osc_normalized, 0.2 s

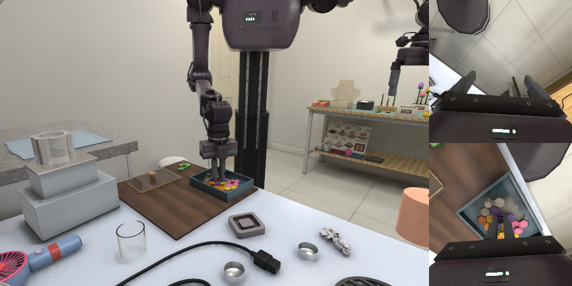R 394 -144 39, 0 0 -100, -35 94 0, 11. L 361 423 305, 0 0 -100, 0 100 0, 110. Base. Camera 1109 -116 370, -96 -5 -29, -5 100 0

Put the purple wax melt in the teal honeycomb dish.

[-0.001, 0.000, -0.012, -0.003, 0.004, -0.001, 0.99, 0.000, 0.000, 0.000, 0.000, 0.000, 0.000, -1.00, 0.000, 0.000, 0.000]
